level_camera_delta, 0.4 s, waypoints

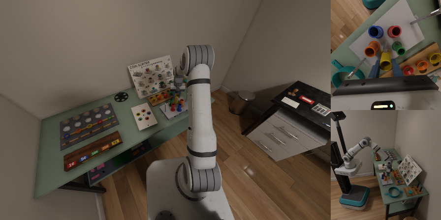R 94 640 676, 0 100 0, -100 0 0, 32. Base. Camera 748, 0 77 64, 100 0 0

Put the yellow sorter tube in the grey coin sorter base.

R500511500500500500497
